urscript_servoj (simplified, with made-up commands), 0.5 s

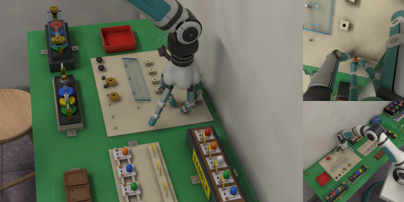R joints 12 51 82 0 46 44, 669 -127 15, 1 0 -100, 56 -83 1, 20, tips 0 -17 146, 112 -37 129, 13 16 147, -9 13 147, -109 -36 132. Torso joints 668. Base. Camera 64 -922 904, 41 63 -66, 85 -53 1
servoj([0.2056, 0.8982, 1.4397, 0.0001, 0.7942, 0.7741])
rq_move(223)
set_thumb([0.000, -0.017, 0.146])
set_index([0.112, -0.037, 0.129])
set_middle([0.013, 0.016, 0.147])
set_ring([-0.009, 0.013, 0.147])
set_little([-0.109, -0.036, 0.132])
set_torso([0.668])
set_base([0.000, 0.000, 0.0000])

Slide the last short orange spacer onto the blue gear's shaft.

servoj([0.2060, 0.9065, 1.4240, 0.0015, 0.8048, 0.7717])
rq_move(226)
set_index([0.112, -0.036, 0.129])
set_middle([0.013, 0.011, 0.146])
set_ring([-0.010, 0.014, 0.147])
set_little([-0.113, -0.037, 0.129])
